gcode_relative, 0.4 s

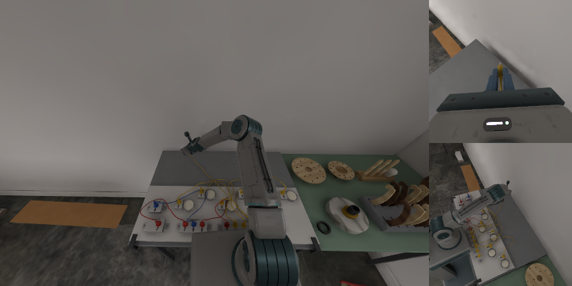R 713 304 55, 51 52 -69, 70 -71 -2, 11. Base. Camera 6 144 785, 72 -5 -69, -7 -100 0

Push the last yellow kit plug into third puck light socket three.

G91 G1 X-29.3 Y-33.7 Z65.3 A-5.2 B12.1 C-6.1 S0.5
